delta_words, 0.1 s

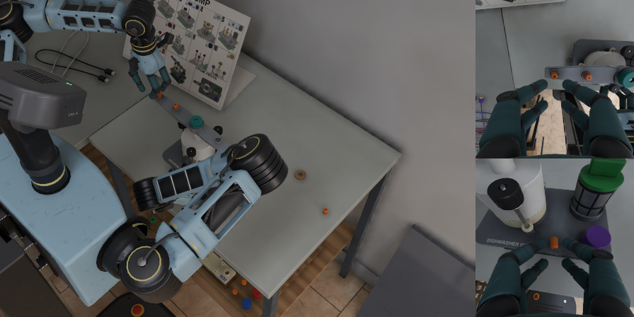R -113 1141 749, 40 71 58, 82 0 -57, 22, tips 18 -19 131, 19 19 131, -19 19 131, -19 -18 131. L -225 973 944, 0 100 0, 75 0 -66, 20, tips 19 19 131, 19 -18 131, -19 -18 131, -19 18 131. Base. Camera 1230, 0 81 59, 100 0 0

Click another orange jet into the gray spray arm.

R right 1 down 9 away 1 tipaway 0 close 1i500500500m500500500r500500500 L right 0 open 1t500499500i500500500m500500500r500500500 B500500500
